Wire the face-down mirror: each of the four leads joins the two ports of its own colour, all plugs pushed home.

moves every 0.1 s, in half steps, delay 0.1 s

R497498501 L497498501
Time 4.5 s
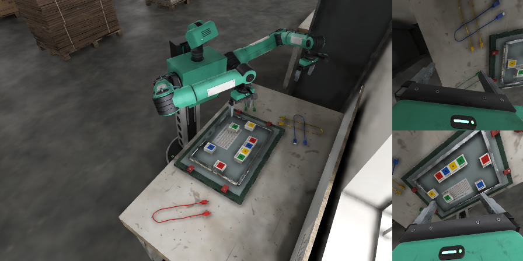C546 R549692471499600500416499445110e463653443 L658697554499600501416500446110e639673640

B498495504
B494483512
B489469521
B487462525
B487465523
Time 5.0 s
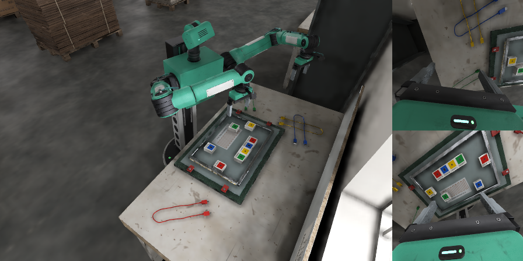C546 R545692472499600499419499441110e460653441 L650698560499600501419499442110e629672644

B492479515
hold
hold
hold
hold
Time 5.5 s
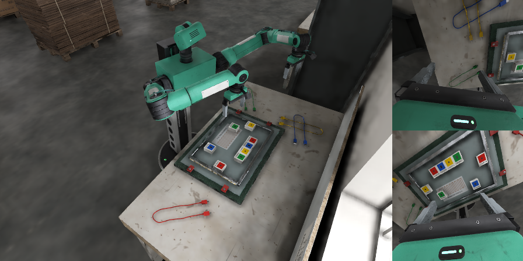C546 R542693472499600500421499439110e457653437 L643698564498600501421499439110e616672648

hold
hold
R498500499
hold
hold
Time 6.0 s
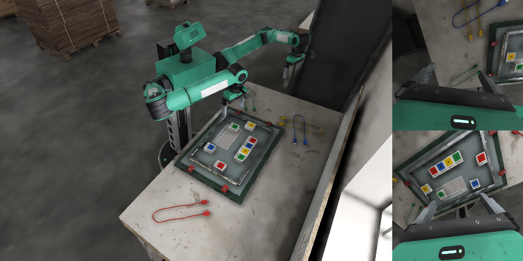C546 R540692472499600500421499439110e457653437 L642697564499600501421500439110e616673648

hold
R464498499 L493516480507494505460e510488474
R435498496 L493538458513490510460e522484449
R415498492 L492556450519486516460e526480433
R407498491 L495566453521484519464
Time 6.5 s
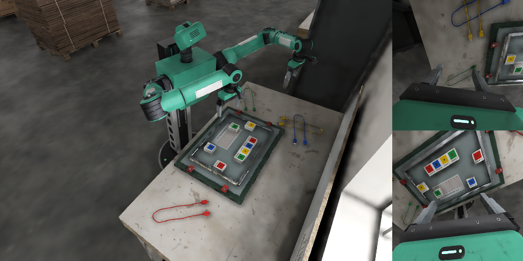C546 R532692472499600499421499439110e451653435 L641704558493599507424500435063e618671643

R403498494 L496570460521482519500
R400498497 L497572464522482521500
R400498497e410514495 L497572471519482523500
R402498493e408514500 L496570473517482522500
R401498495e409520503 L497570475519482523500
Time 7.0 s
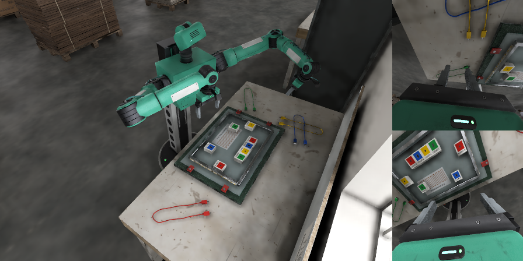C546 R506692470500600499421499439110e426656432 L641724547470592524436499423038e624667624

R402498493e409524507 L496572477519482523500
R402498493e408528511 L497576481516482524500e519544436
R403498494e408532515 L498578484514482525500
R413498496e417530519 L498574488513484522500
R424498496 L497568490512486520500
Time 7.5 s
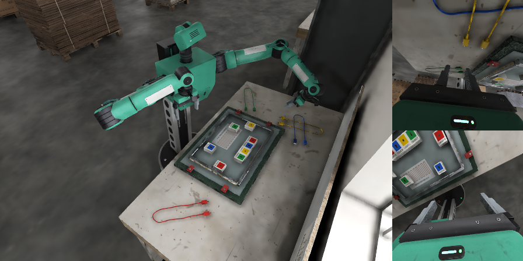C546 R479692468500600499421499439110e400663435 L641745541445577531450500413038e629676606

R437498497 L498558495507490516500
R449498497 L498546499505492510500
R471498502 L497524501502496505500
R490498503 L497506501
L500498500500500500500
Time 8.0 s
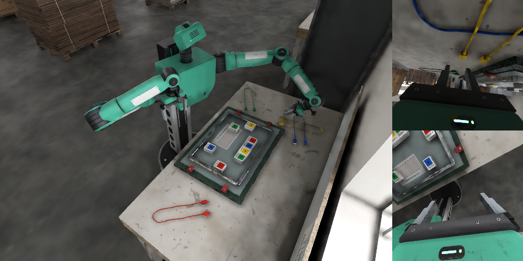C546 R467692468499600499421499439110e385670440 L640758539434568531457500410038e631685597

hold
L497498501
hold
hold
L497496503
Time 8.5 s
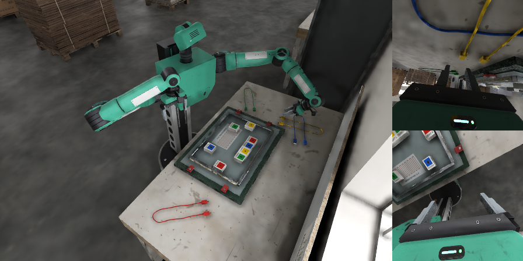C546 R467692468499600499421499439110e385670440 L640758539434568531457500410038e631685596

R497498503
L497496503
hold
hold
hold
L498516493501502498492
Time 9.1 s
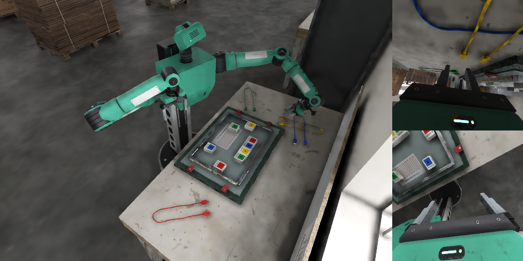C546 R466692468499600499421499439110e385670440 L640758540434568531457500410038e631685597

L497536486
L498540488500502500500
L499534497
L497526501
L497516501
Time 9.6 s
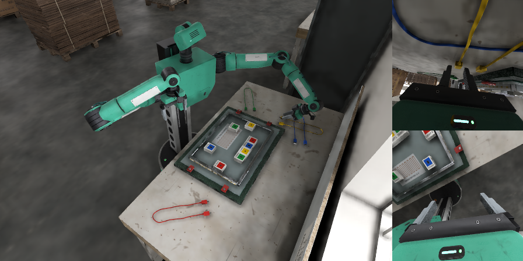C546 R467692468499600500421499439110e385670440 L640766537435568532456500410030e631689593

L499508502
L499502502501500498470
hold
hold
R499498502
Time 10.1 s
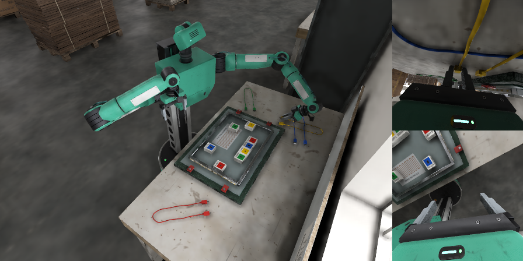C546 R466692468499600499421499439110e385670440 L640768537435569533455500410017e631690592

hold
hold
L500468504500494500500
L500432504500486500500
L501406496500480500500e497460529
L506400490499476502500
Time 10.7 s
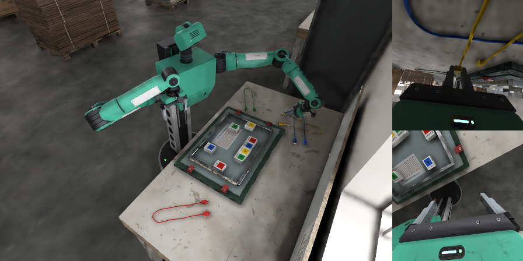C546 R467692468499600499421499439110e385670440 L640758537433569528462500407017e631688596

L515398478499472502500
L525402469501470503500
L532406463501470503500
L535406460499468502500
L535406460499466502500
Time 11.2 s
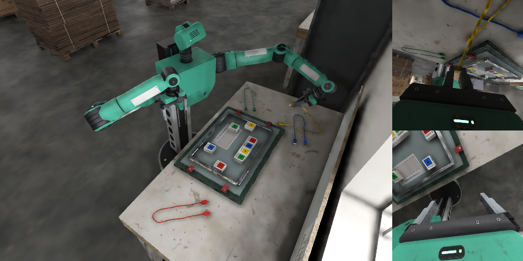C546 R467692468499600499421499439110e385670440 L647731529427567509489500401017e630680598

L533408459499466502500
L530404462499466502500
L526402467497464501500
L521398474497464501500
L517396479499464502500
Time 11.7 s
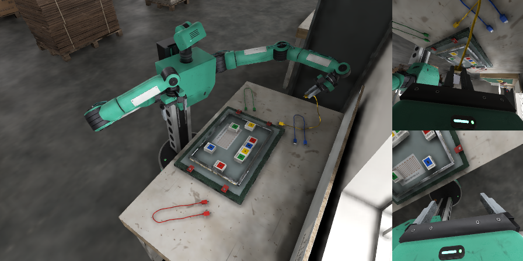C546 R467692468499600499421499439110e385670440 L656705519427566483522500402017e628674593

L511396483499464502500
L507396488497466501500
L505394493497466501500e493476512
L504394495497466501500e490476515
L501394496497466501500
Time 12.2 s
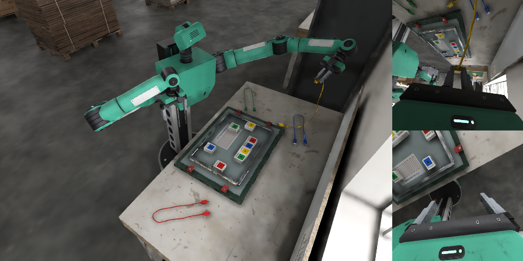C546 R466692468499600499421499439110e385670440 L659676515435565460553500415017e626665596

L499394497497468501500
L498394499497470501500
L496396500497472501500
L496398500498472499500
L497396501498472499500
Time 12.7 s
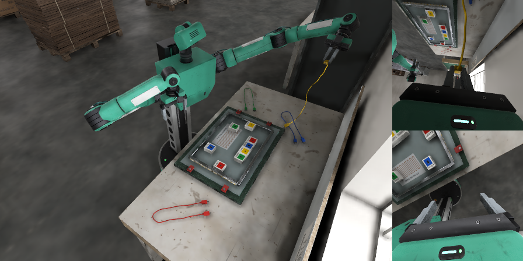C546 R466692468499600499421499439110e385670440 L660648515449563442575500434017e623655599

L497396503497474501500
L495404502497476501500
L496442500498486499500
L497480501
hold
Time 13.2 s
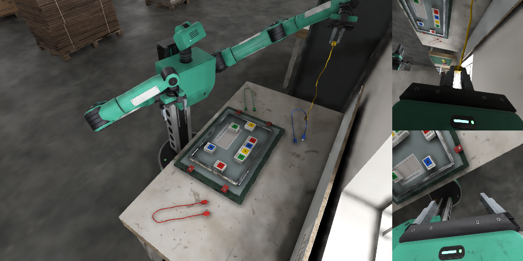C546 R466692468499600499421499439110e385670440 L659626515461562432586499449017e617644595

L499502504500500500500
L497500503
hold
hold
hold
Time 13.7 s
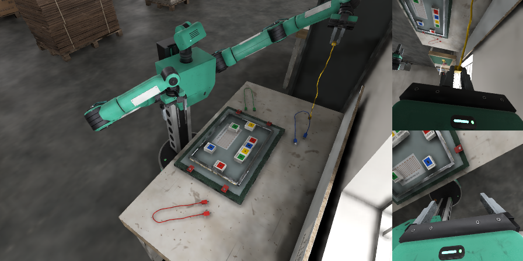C546 R466692468499600499421499439110e385670440 L659626515461562432586499449017e617644596

hold
hold
hold
hold
hold
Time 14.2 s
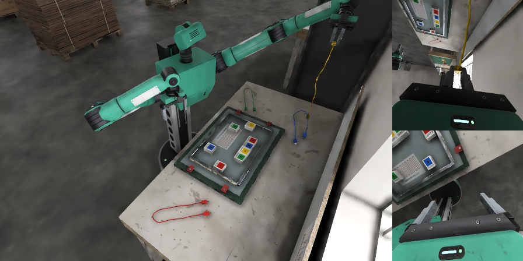C546 R466692468499600499421499439110e385670440 L659626515461562432586499449017e617644595

hold
hold
hold
hold
hold
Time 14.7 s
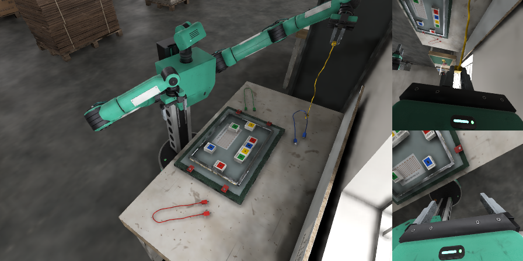C546 R466692468499600499421499439110e385670440 L659626515461562432586499449017e617644595

hold
hold
hold
hold
L499498502500498500500
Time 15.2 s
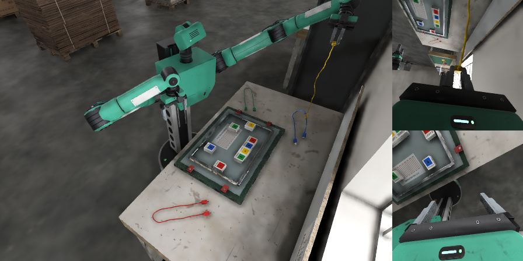C546 R466692468499600499421499439110e385670440 L659626515461562432586499449017e617644595

L511496500495490502500
L525492497489482506500
L537490499484478507500
L544490498483474506500
L546490499481472505500
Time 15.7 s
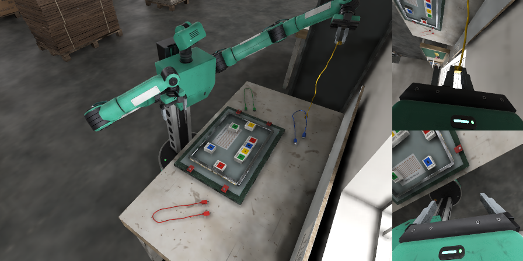C546 R466692468499600499421499439110e385670440 L666625514469555422593500462017e618646598

L548490499479472505500
L548490499479472505500
L549490500480472503500
L553490502480472501500
L552490503480472501500
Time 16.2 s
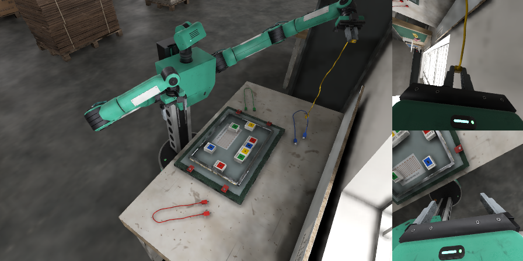C546 R466692468499600499421499439110e385670440 L681623513490537408599499489017e621652607

L551490503481474499500
L552490503484476498500
L549492502487482499500
L542494502490488498500
L522496498494494498500
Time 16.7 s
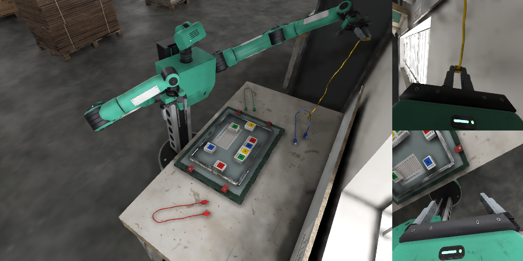C546 R467692468499600499421499439110e385670440 L696621514510523403599500510017e623656610

hold
L497496503500498500500
hold
hold
hold
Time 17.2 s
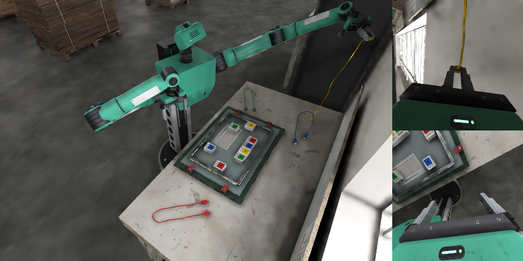C546 R466692468499600499421499439110e385670440 L698621513512522403599499513017e623657609

L496498500
hold
hold
hold
hold
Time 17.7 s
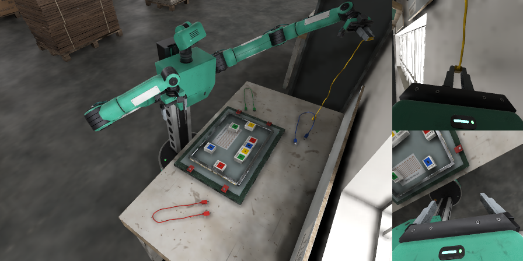C546 R467692468499600499421499439110e385670440 L698621513512522403599499512017e623657609

hold
hold
hold
hold
hold
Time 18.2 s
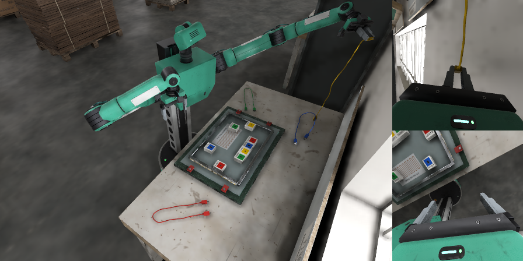C546 R467692468499600499421499439110e385670440 L698621513512522403599499512017e623657609

hold
hold
hold
hold
hold
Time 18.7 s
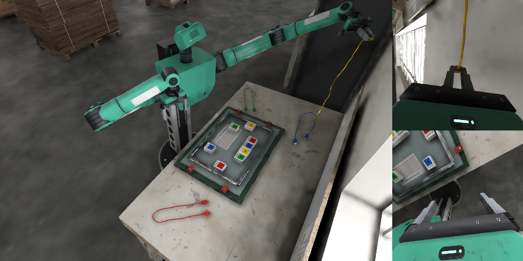C546 R467692468499600499421499439110e385670440 L698621513512522403599499512017e623657609

L465518497508506501500
L432540493516510502500
L415552492523514502500e498508544
L408558494529518503500
L412560495534520501500
